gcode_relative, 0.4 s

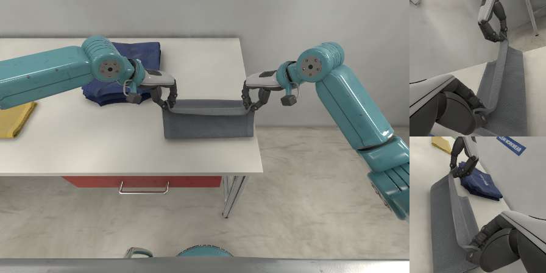R 539 -139 926, -3 4 -100, 71 71 1, 1, tips 17 39 124, 21 54 125, 4 56 124. L 542 112 928, -3 -4 -100, -70 72 -1, 0, tips 16 -41 123, 20 -55 125, 4 -54 124. Base. Head 0 56. Camera 135 0 1362, 56 0 -83, 0 -100 0

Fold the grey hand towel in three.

T1 G91 G1 X17.0 Y0.8 Z0.2 A-2.0 B2.0 C-0.5 S0.0
T2 G91 G1 X18.8 Y1.1 Z-0.2 A2.1 B2.1 C0.3 S0.0
